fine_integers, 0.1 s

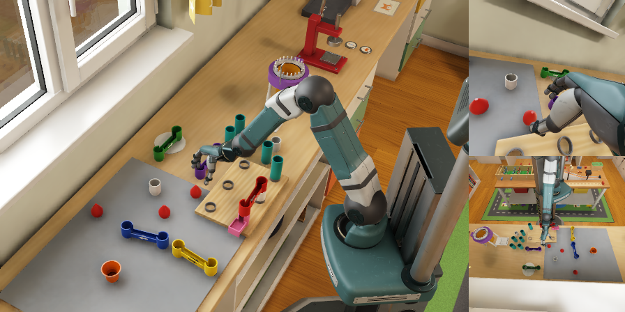R 479 -349 113, 33 13 -94, 37 -93 0, 68, tips 15 5 124, 22 88 125, 4 88 125. Base. Camera 586 1062 1573, -11 -71 -70, -99 10 5
47942,-34871,11338,-29697,-5739,-5417,6786,1511,520,12428,2154,8795,12543,401,8817,12534,0,0,0

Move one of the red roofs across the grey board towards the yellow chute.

49369,-34535,10834,-29638,-5710,-5663,6822,1532,455,12440,2153,8801,12540,404,8859,12547,0,0,1
